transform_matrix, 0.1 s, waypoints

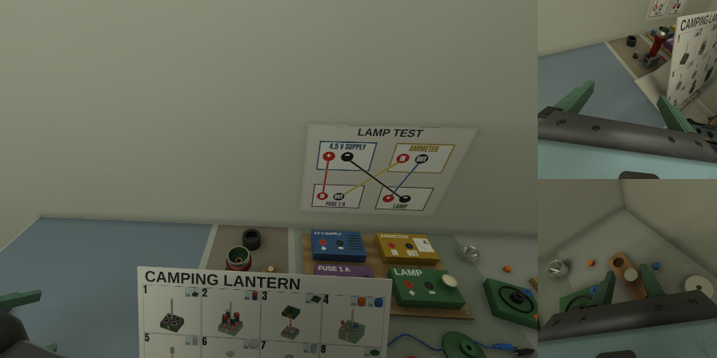R 644 -568 78, 75 -19 -63, -24 -97 2, 44. L 201 447 199, 76 -37 -53, -45 -89 -3, 110. Base. Camera 134 27 629, 77 25 -58, 31 -95 0
right matrix: 0.617 -0.236 0.751 0.644 -0.138 -0.972 -0.193 -0.568 0.775 0.015 -0.632 0.078; gripper: 0.044
left matrix: 0.461 -0.453 0.763 0.201 -0.267 -0.891 -0.367 0.447 0.846 -0.035 -0.532 0.199; gripper: 0.110
base: 0.000 0.000 0.000

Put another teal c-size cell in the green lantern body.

right matrix: 0.616 -0.241 0.750 0.648 -0.142 -0.970 -0.196 -0.573 0.775 0.014 -0.632 0.058
